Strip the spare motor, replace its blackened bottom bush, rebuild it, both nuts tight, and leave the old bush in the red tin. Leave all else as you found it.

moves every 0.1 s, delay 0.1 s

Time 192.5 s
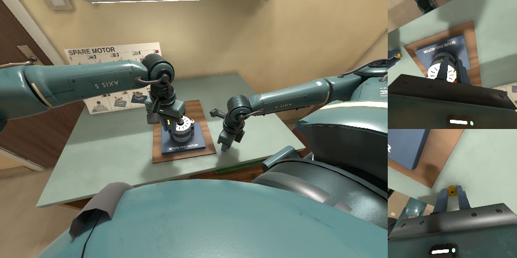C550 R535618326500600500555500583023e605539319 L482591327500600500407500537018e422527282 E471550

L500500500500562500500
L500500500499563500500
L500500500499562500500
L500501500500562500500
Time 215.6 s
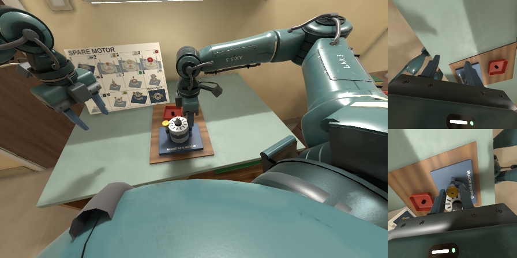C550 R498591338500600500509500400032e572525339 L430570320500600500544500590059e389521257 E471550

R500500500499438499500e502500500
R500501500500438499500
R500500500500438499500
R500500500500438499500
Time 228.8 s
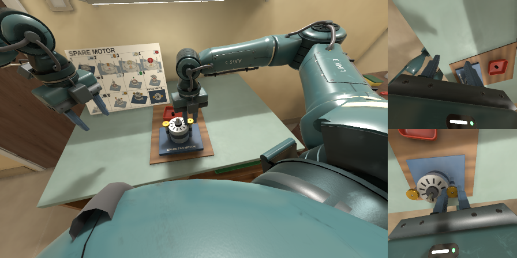C550 R498592338501600500598499519023e572528339 L430571320500600500544500590059e389521257 E471550

R500500500501522501500
R500500500501520501500
R500500500500520501500
R500500500500521501500
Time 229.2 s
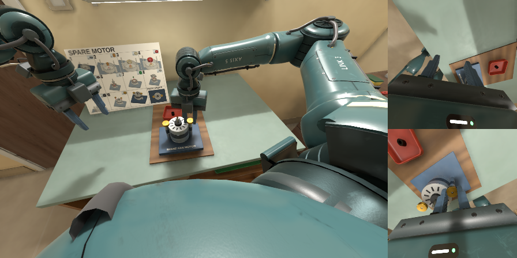C550 R498591338500600500598500481023e572526339 L430570320500600500544500590059e389521257 E471550

R500500500500521501500
R500500500500520501500
R500500500500520501500
R500500500500520501500
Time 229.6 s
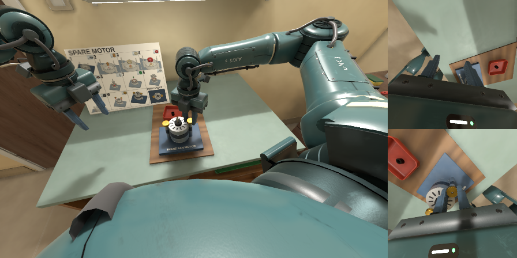C550 R498591338501600500588499453023e572526339 L430570320500600500544500590059e389521257 E471550

R500500500500521501500
R501500500501521501500
R501500500501520501500e501497499
R501500500500520501500
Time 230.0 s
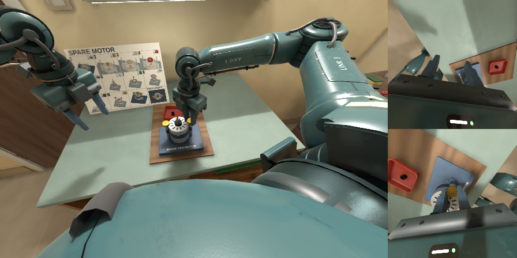C550 R498591338501600500570499429023e572526339 L430570320500600500544500590059e389521257 E471550

R501500500500520501500
R501500500500520501500
R501500500501520500500
R501500500501521500500
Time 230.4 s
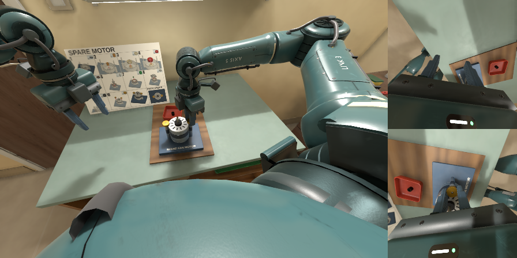C550 R498591338500600500547500412023e572526339 L430570320500600500544500590059e389521257 E471550

R501500500500521500500
R501500500500521500500
R501500500501520500500e500497500
R501500500501520500500
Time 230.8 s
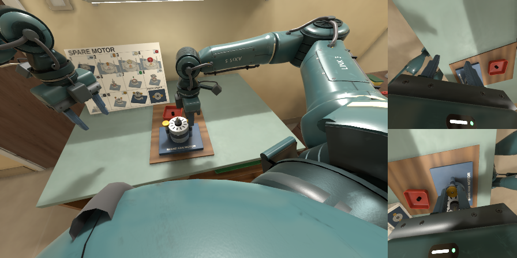C550 R498591338500600499518499402023e572526339 L430570320500600500544500590059e389521257 E471550

R501500500501520501500
R501500500501520501500
R501500500500521500500
R501500500500520500500
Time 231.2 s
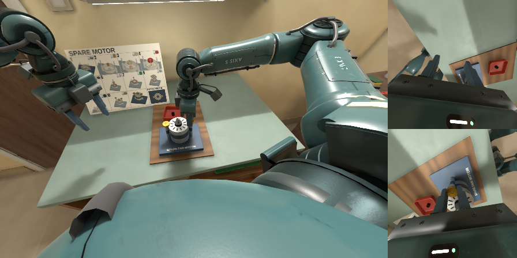C550 R498592338500600500493500400023e572526339 L430571320500600500544500590059e389521257 E471550

R501500500500515500500
R501500500500510500500
R501500500500508500500e500496499
R501500500500507500500
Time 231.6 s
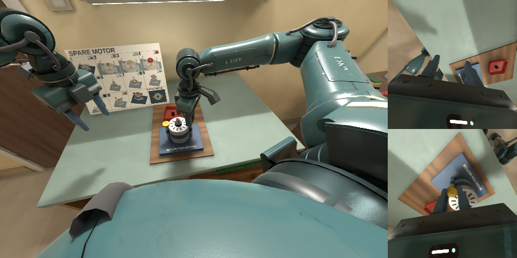C550 R498592338500600500467500405023e572526339 L430571320500600500544500590059e389521257 E471550

R500500500500498500500
hold
hold
hold
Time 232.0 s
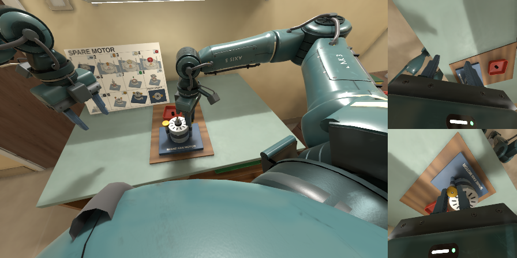C550 R498591338500600500466500406023e572525339 L430570320500600500544500590059e389521257 E471550

hold
R500500500500505500500
R500500500500510500500
R500500500500514500500
R500500500500514500500
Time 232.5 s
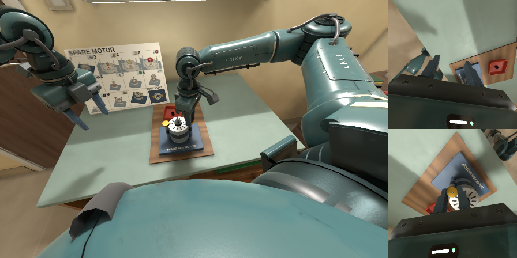C550 R498591338500600500460500408023e572525339 L430570320500600500544500590059e389521257 E471550

R500500500500509500500
hold
hold
R500500500500501500511
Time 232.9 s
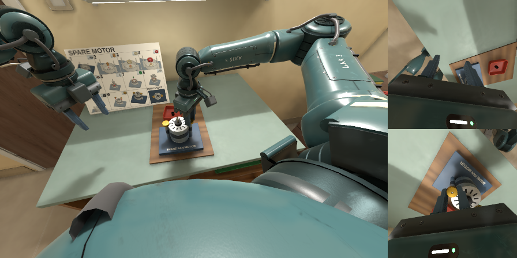C550 R498591338500600500449500414023e572525339 L430570320500600500544500590059e389521257 E471550

hold
hold
hold
R500497500
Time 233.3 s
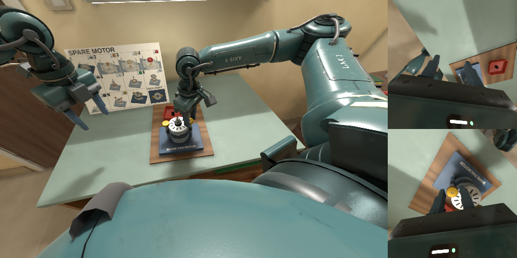C550 R498591338500600499448500414034e572525339 L430570320500600500544500590059e389521257 E471550

R501485500
R503472500
R514469500
R527474500501500500525
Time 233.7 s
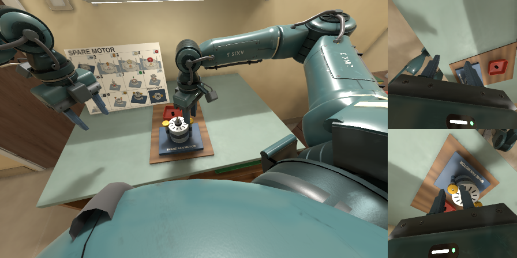C550 R499585338500600500448500414034e573523338 L430570320500600500544500590059e389521257 E471550

R542481500
R552486499500500500500
R557489499
R557489500
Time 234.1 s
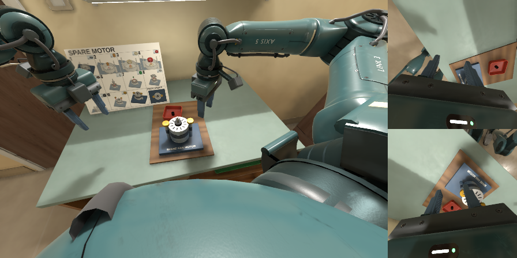C550 R514576338500600501448500414055e589523331 L430570320500600500544500590059e389521257 E471550

R557489500
R555489499
R546491499
R536493500
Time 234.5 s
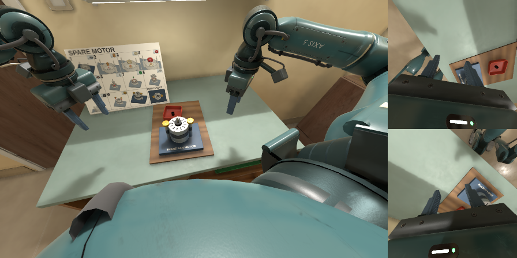C550 R537572337499600500449500414059e608531315 L430570320500600500544500590059e389521257 E471550

R520496500
hold
hold
R500501501
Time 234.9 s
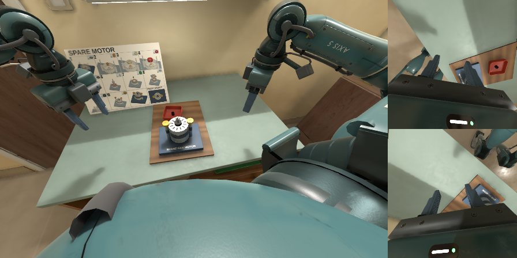C550 R547570337499600500449500414059e614535308 L430570320500600500544500590059e389521257 E471550

hold
R500500500
hold
hold
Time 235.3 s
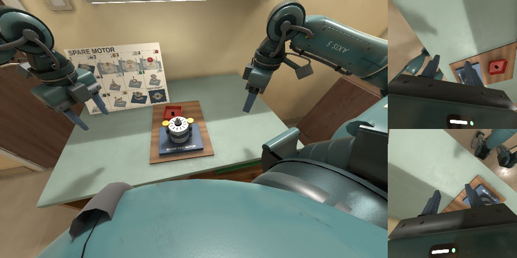C550 R547570337500600500449500414059e614535308 L430570320500600500544500590059e389521257 E471550

hold
hold
hold
hold
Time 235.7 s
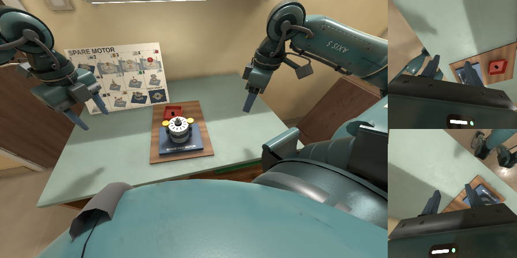C550 R547570337500600500449500414059e614535308 L430570320500600500544500590059e389521257 E471550

hold
hold
hold
hold
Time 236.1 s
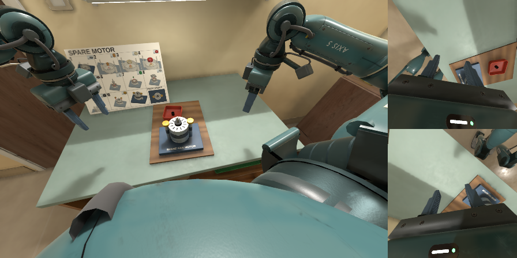C550 R547570337500600500449500414059e614535308 L430570320500600500544500590059e389521257 E471550

done
